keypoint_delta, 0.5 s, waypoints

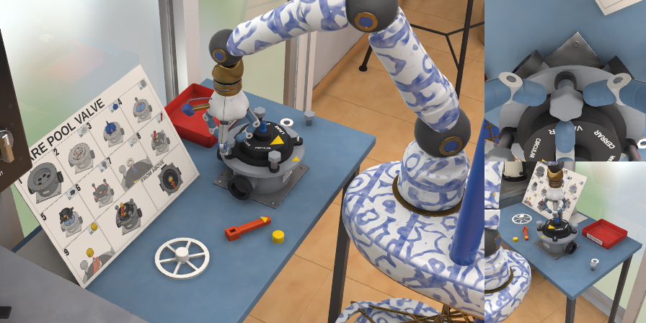R -31 1066 1327, 0 100 0, 20 0 98, 35, tips 0 -26 133, 22 12 132, -22 12 132. Base. Camera 1195, 0 64 76, 100 0 0

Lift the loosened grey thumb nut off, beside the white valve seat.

R500501500483500522518500479t500507500i494497500m506497500 B500500500
